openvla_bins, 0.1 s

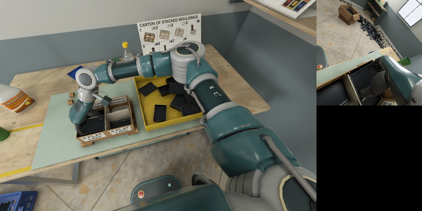R -288 84 529, 0 56 83, -67 61 -41, 55, tips 13 -1 125, 14 94 126, 6 44 74, -10 40 66, -21 39 60. Base. Camera 577, 0 -56 -83

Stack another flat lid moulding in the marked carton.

128 132 133 128 128 128 171 128 128 128 128 128 128 128 128 128 128 128 128 128 128 128 128 128 128
